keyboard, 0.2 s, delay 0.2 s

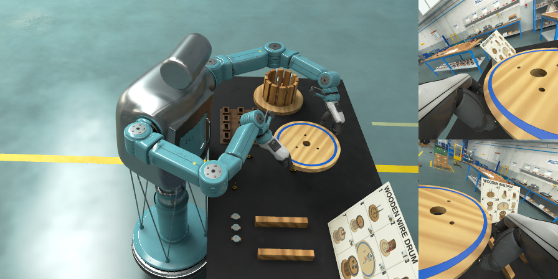R 304 1105 1028, 26 94 21, 62 0 -79, 26, tips 15 18 124, 15 75 125, 6 43 74. L 508 1104 1186, -27 94 -21, -63 0 78, 24, tips 12 -20 124, 14 -76 125, 7 -44 72. Base. Camera 2157, 2 69 72, 100 -2 0

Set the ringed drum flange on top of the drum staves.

R> x15 L> x1 B -5 9 1.2
